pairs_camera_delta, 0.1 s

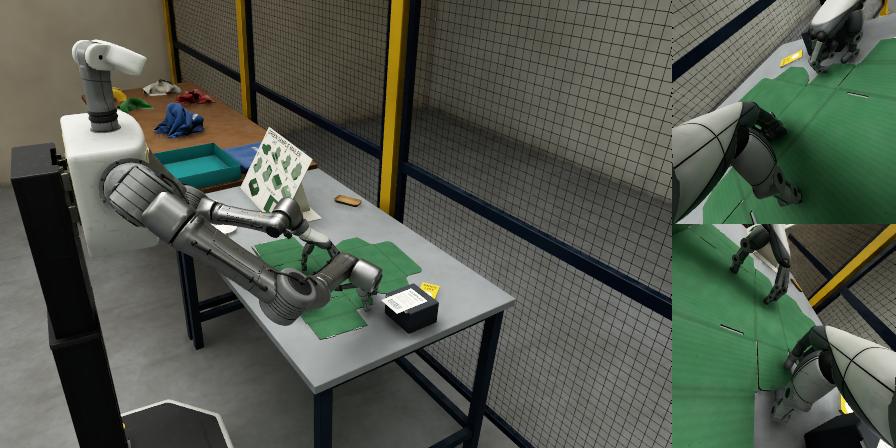R 96 244 1771, 11 80 59, 3 -60 80, 19, tips 16 26 121, 18 74 123, 7 47 81, -11 44 72. L -56 149 1918, -1 91 41, -100 2 -6, 85, tips 10 0 134, 25 -101 136, 6 -101 133, -11 -103 131. Base. Camera 1063, 2 -88 -48

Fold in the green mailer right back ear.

R: position x=-3 y=-2 z=+7 rotation rx=+0.6 ry=-0.1 rz=+0.1 grip=-1 thumb thumb_x=+0 thumb_y=+0 thumb_z=+1 middle middle_x=+0 middle_y=+0 middle_z=+0 ring ring_x=+0 ring_y=+1 ring_z=+0 | L: position x=-4 y=+15 z=+7 rotation rx=-0.7 ry=-0.1 rz=+0.3 grip=-1 thumb thumb_x=+0 thumb_y=-1 thumb_z=+0 index index_x=+0 index_y=+0 index_z=+0 middle middle_x=+1 middle_y=+0 middle_z=+2 ring ring_x=+0 ring_y=+0 ring_z=+0 | base forward=+0 left=+0 turn_left=+0.0
